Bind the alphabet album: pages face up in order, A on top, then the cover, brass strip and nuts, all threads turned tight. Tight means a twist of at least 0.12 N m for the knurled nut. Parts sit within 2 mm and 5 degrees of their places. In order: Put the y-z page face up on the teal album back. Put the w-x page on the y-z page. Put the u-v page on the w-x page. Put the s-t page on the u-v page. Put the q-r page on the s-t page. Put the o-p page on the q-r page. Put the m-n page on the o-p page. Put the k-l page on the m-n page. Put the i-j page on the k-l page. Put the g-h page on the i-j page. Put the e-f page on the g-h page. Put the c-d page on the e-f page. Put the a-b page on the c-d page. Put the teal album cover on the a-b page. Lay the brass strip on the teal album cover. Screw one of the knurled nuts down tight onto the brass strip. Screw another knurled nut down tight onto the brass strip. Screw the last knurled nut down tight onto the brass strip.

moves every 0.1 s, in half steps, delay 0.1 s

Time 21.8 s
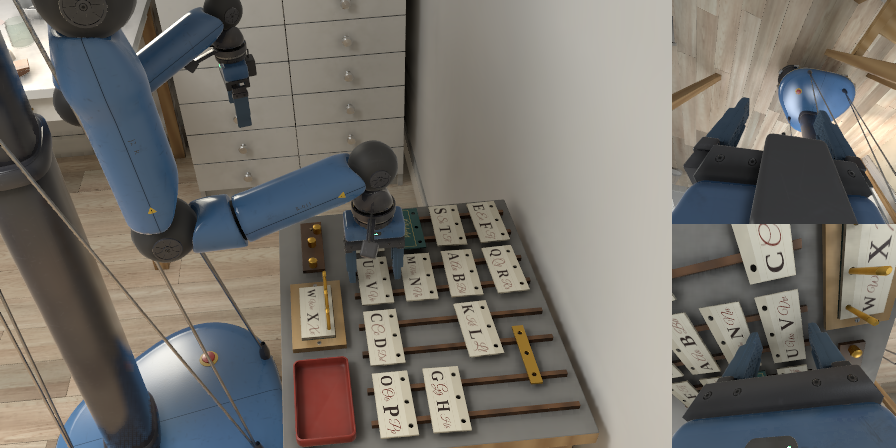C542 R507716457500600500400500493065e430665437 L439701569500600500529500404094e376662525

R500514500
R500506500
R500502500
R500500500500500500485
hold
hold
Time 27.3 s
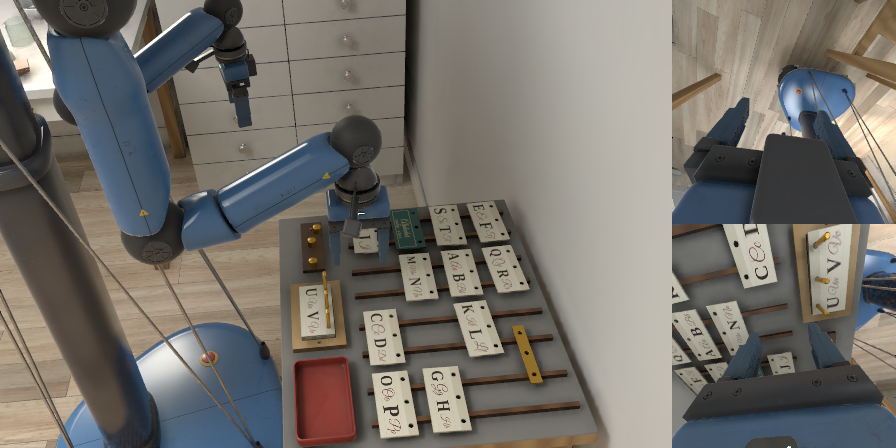C542 R505702459499600499400499492065e432665437 L439701569500600500529500404094e376662525

R578500568
R578502566
R580506566
R580508568
R578512566
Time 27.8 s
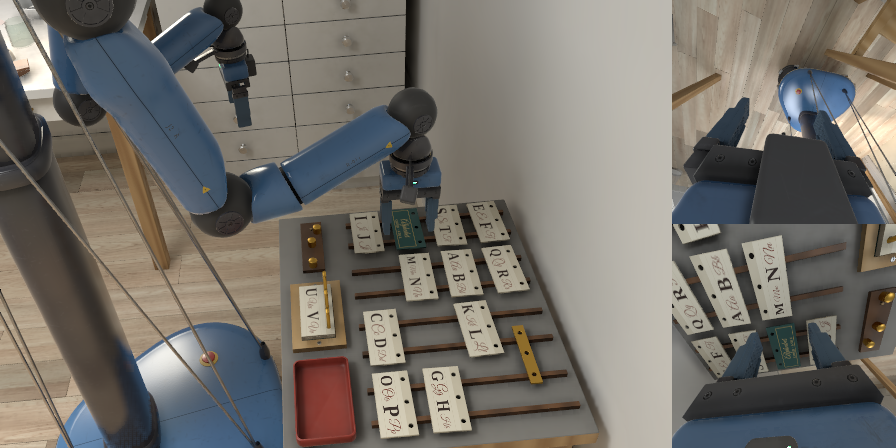C542 R527704478499600499400499493065e455660448 L439701569500600500529500404094e376662525

R573516563
R562524554
R548528541
R529528523
R513524509
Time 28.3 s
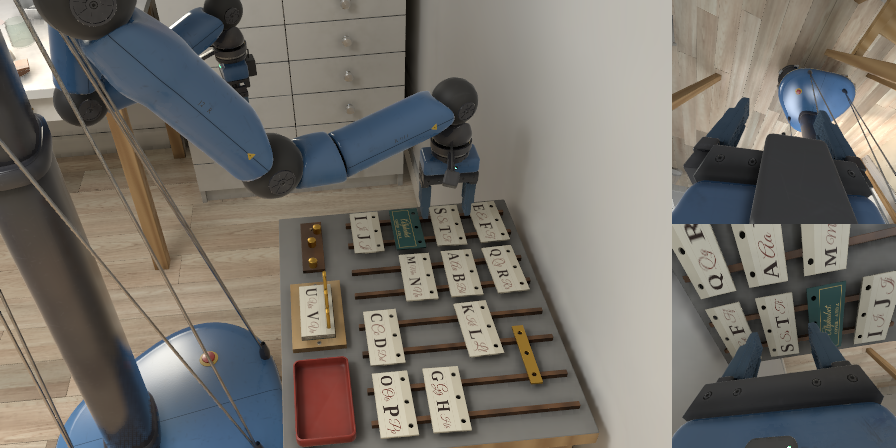C542 R542710491499600500400499492065e470652456 L439701569500600500529500404094e376662525

R503514503
hold
R500500500
hold
R499502498
R500512500500502500500
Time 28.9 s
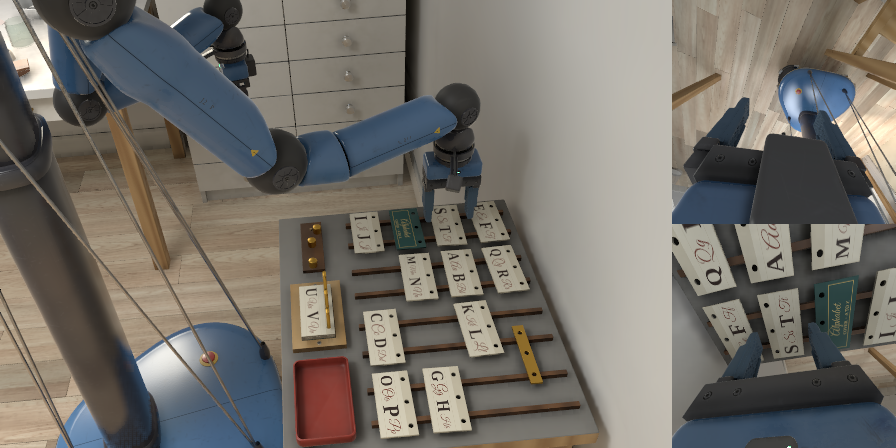C542 R543712491500600500400500492065e471652457 L439701569500600500529500404094e376662525

R500524500500506500500
R500526500
R500520500
R500512500
R500506500
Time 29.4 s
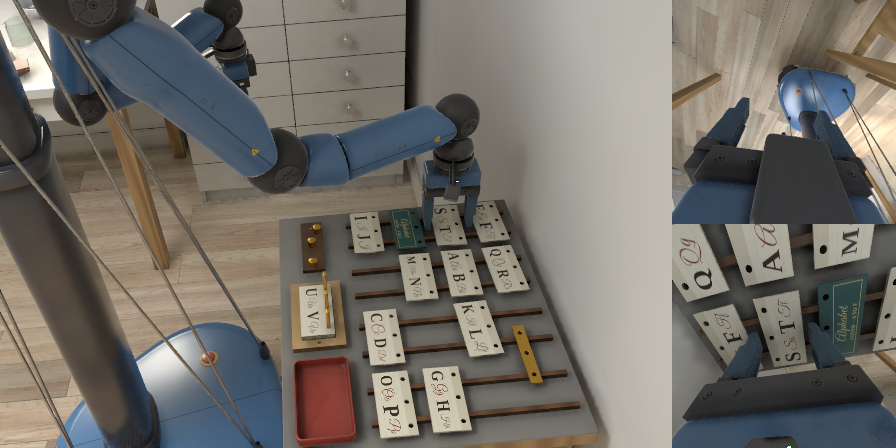C542 R543718491499600500400499495065e471652457 L439701569500600500529500404094e376662525

hold
hold
R500500500500500500485
hold
hold
hold
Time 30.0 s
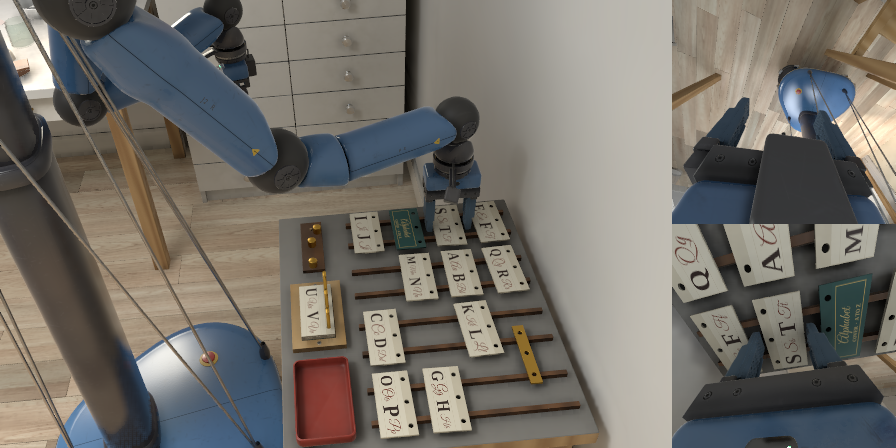C542 R543718491500600500400500495053e471652457 L439701569500600500529500404094e376662525

R500496500
R498486499
R495474497
R484458488
R470446475
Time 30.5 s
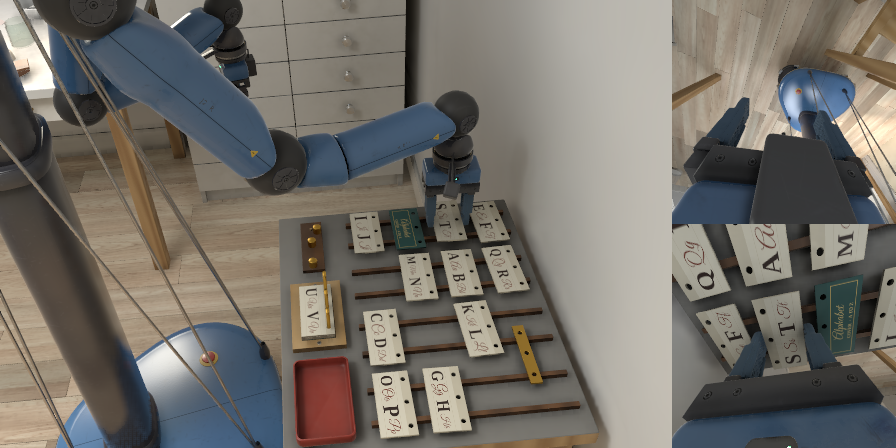C542 R541712490500600500400500495053e469653456 L439701569500600500529500404094e376662525

R451450457500498500500
R435460443
R427474435
R424484433
R422490432
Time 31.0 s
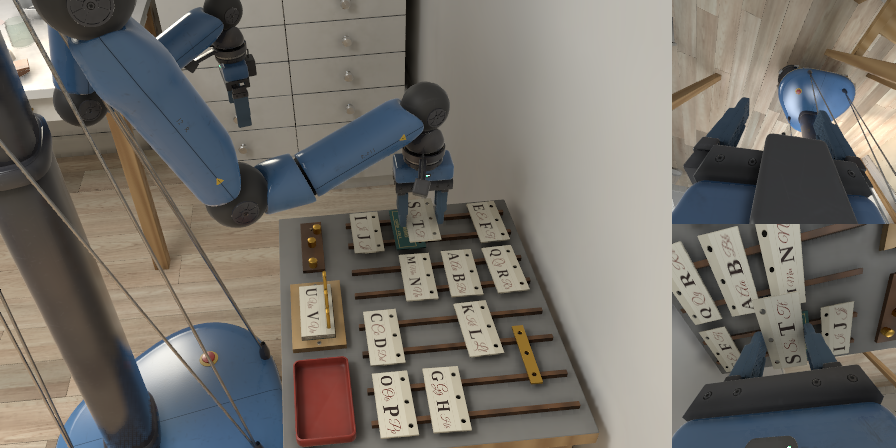C542 R525703475500600500400500494053e452662446 L439701569500600500529500404094e376662525

R422494434
R422498434
R422500432
R422500432500498500500
R422500434
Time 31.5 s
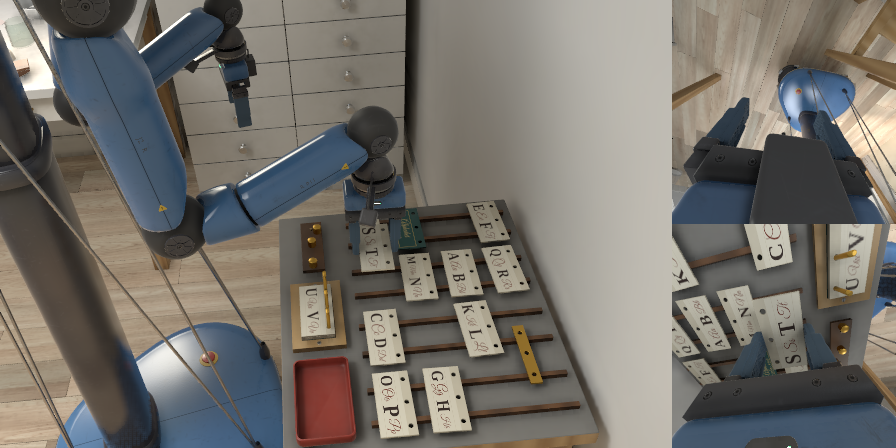C542 R503702457500600501400500494053e429666436 L439701569500600500529500404094e376662525

R425502435
R427502437
R438500444
R449500456498498501500
R465502470
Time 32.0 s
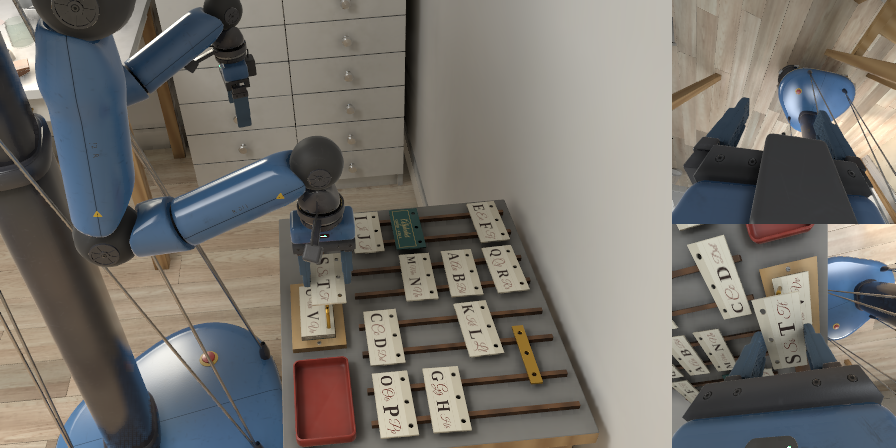C542 R485702441501600500400501493053e408663434 L439701569500600500529500404094e376662525

R478504481
R489504490
hold
hold
hold
R501502504
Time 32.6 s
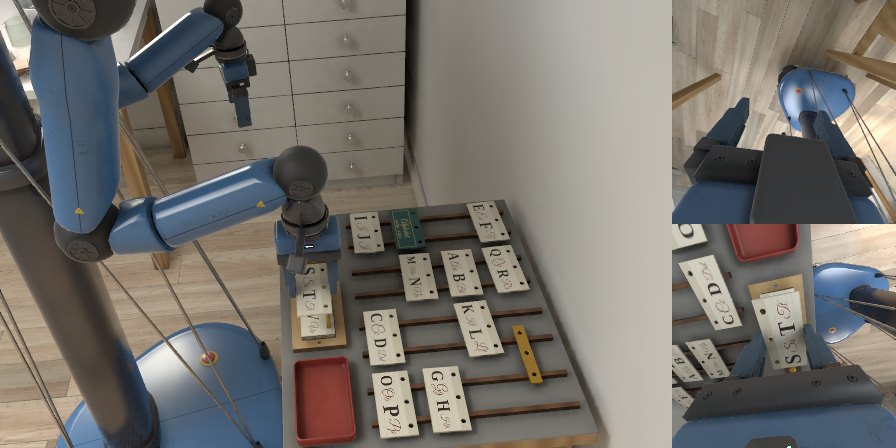C542 R482703439500600500400500492053e404662435 L439701569500600500529500404094e376662525

R502506506
R503508503
R502508501
R500510500
R498514501
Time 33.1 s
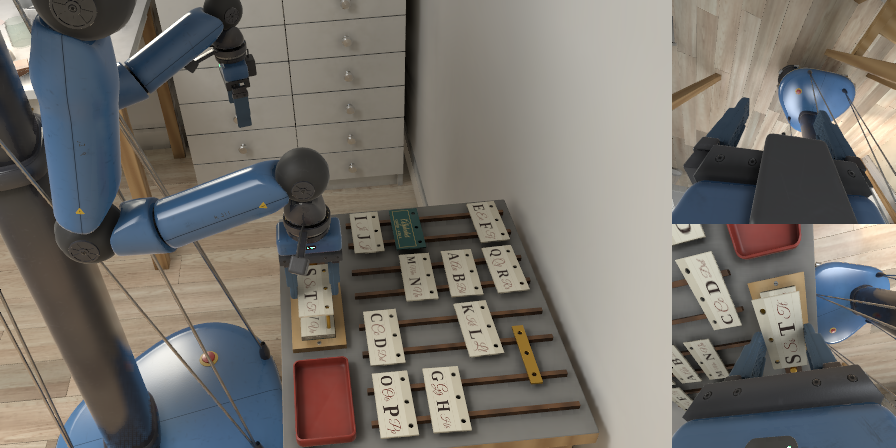C542 R483705439500600500400500492053e404662434 L439701569500600500529500404094e376662525

R500516500
R500518500
R500520500
R500524500
R498526501
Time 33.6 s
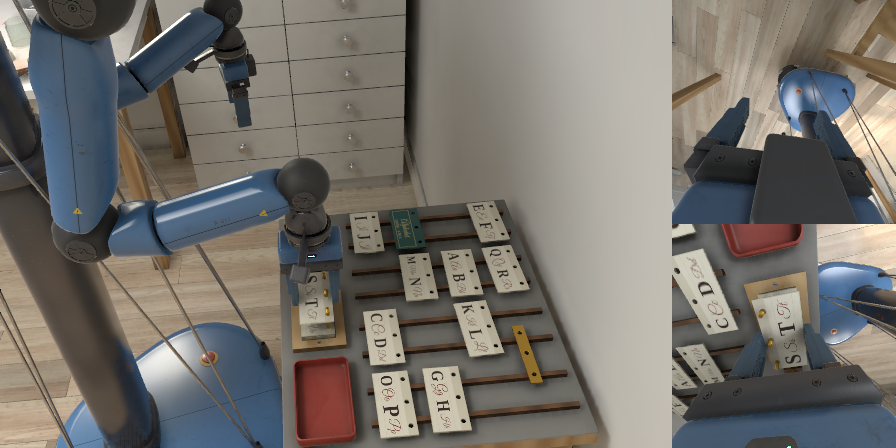C542 R483710439500600500400500492053e403662434 L439701569500600500529500404094e376662525

R498526501500500500512
R500520500
R500512500
hold
R500502500
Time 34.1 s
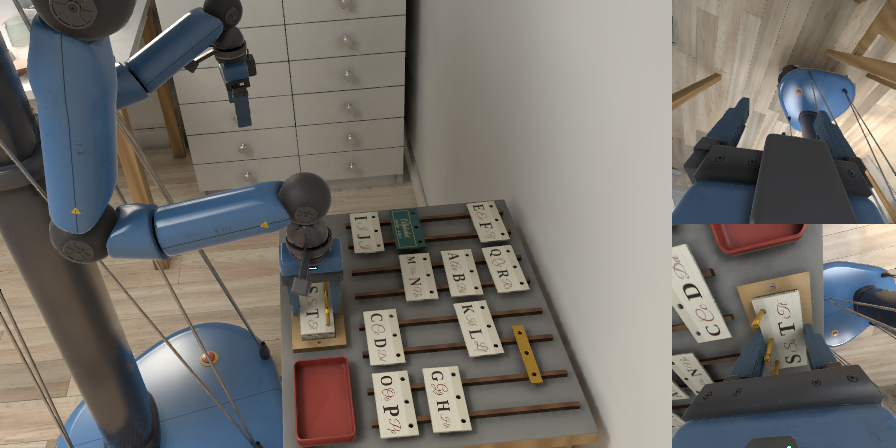C542 R482715440500600500400500492065e403662434 L439701569500600500529500404094e376662525

hold
hold
hold
hold
R500484500
R504468501
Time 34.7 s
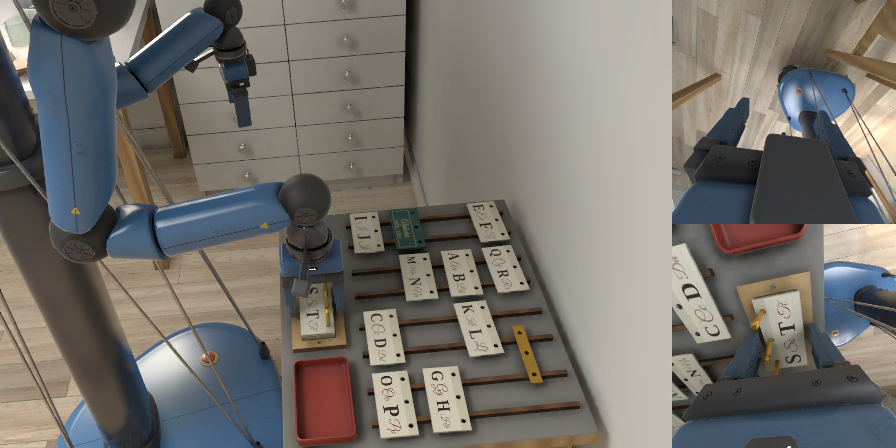C542 R482714440500600500400500492065e403662434 L439701569500600500529500404094e376662525

R518448504
R537438509
R567454519
R592476525
R605490528
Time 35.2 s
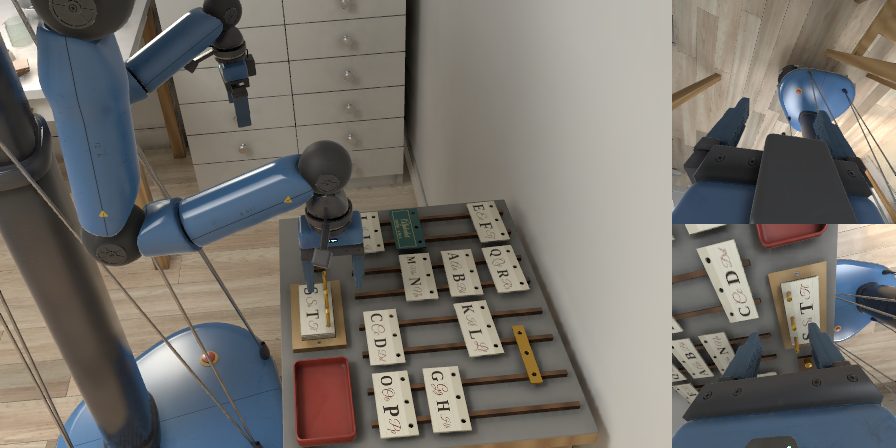C542 R496702443500600500400500492065e420665435 L439701569500600500529500404094e376662525

R607498529
R605500528
R602500527
R603500528
R605502528
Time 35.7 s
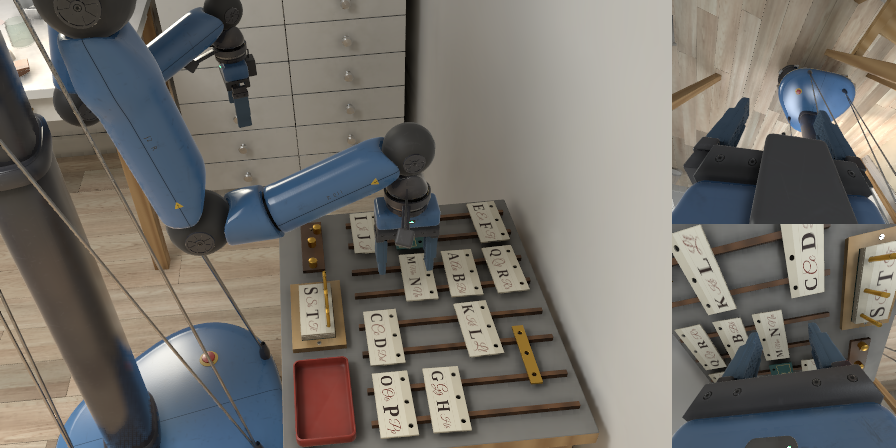C542 R525702451500600500400500492065e449663439 L439701569500600500529500404094e376662525

R605504528
R605508528
R605512528
R600516527
R585524523
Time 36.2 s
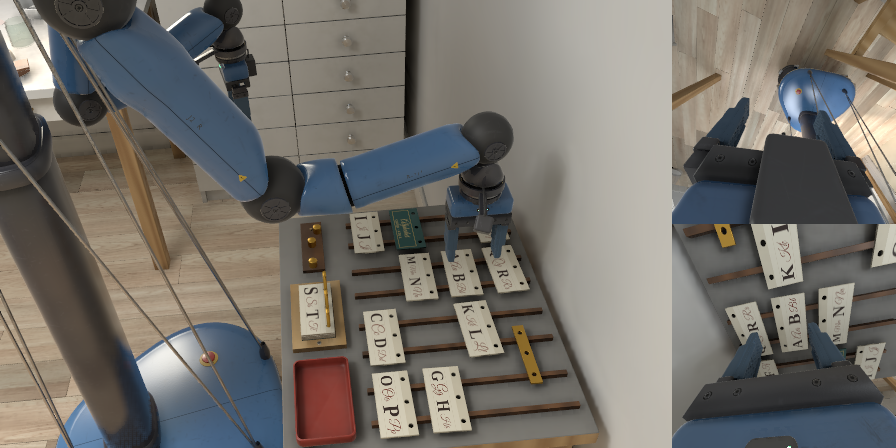C542 R554705459499600500400499492065e476651445 L439701569500600500529500404094e376662525

R567530517
R542530511
R520524505
R504514501
hold
